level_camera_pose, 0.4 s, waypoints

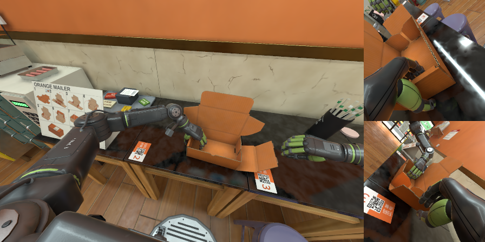R 422 434 255, -38 86 34, -84 -48 27, 12, tips 15 34 124, 22 61 125, 4 60 125, -12 61 121, -28 63 109. L 62 533 367, 2 100 0, -95 2 30, 57, tips 15 -11 125, 21 -84 126, 4 -82 125, -13 -82 122, -28 -85 109. Base. Camera 549, 0 70 72, 100 0 0
R605608314462586534416452527012t500500500i500500500m500500500r500500500l500500500 L515633342502600500405502530057t500500500i500500500m500500500r500500500l500500500 B500500500

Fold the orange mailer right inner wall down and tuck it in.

R606616314457583536420446526012i499499500m500501500 L515635341500600500405500531058t500499499i501498500m499499500
